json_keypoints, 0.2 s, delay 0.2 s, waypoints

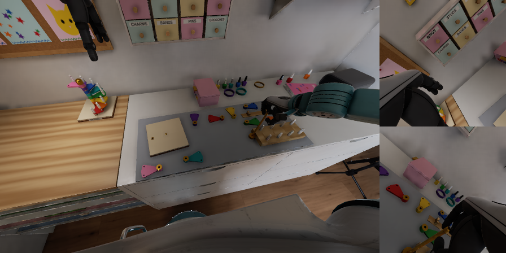R 410 -387 147, 7 -1 -100, 99 -15 7, 9, tips 18 30 107, 18 64 108, 6 44 75. L 534 135 408, 0 0 -100, -100 0 0, 96, tips 15 12 123, 21 -106 124, 4 -106 125. Base. Head -12 52. Camera 131 -16 538, 60 -13 -79, -21 -98 0
{"right": {"points": [402.4, -385.9, 266.9, 395.8, -384.9, 146.2, 424.7, -389.2, 148.1], "thumb": [17.7, 29.8, 106.8], "index": [17.6, 64.1, 107.9], "middle": [6.5, 43.9, 74.6]}, "left": {"points": [533.9, 135.3, 528.3, 475.9, 134.9, 408.3, 591.9, 134.8, 408.3], "thumb": [15.2, 12.0, 123.1], "index": [21.2, -105.7, 124.2], "middle": [4.1, -106.2, 125.3]}, "base": [0.0, 0.0, 0.000], "head": [-0.209, 0.906]}

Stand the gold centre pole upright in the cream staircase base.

{"right": {"points": [402.4, -385.5, 266.8, 399.5, -385.1, 146.3, 421.2, -388.4, 147.8], "thumb": [17.7, 34.8, 106.8], "index": [18.6, 59.1, 107.9], "middle": [6.5, 44.2, 74.5]}, "left": {"points": [533.2, 135.0, 527.4, 475.1, 135.0, 407.5, 591.1, 135.0, 407.4]}, "base": [-0.3, -0.5, 0.000], "head": [-0.208, 0.905]}
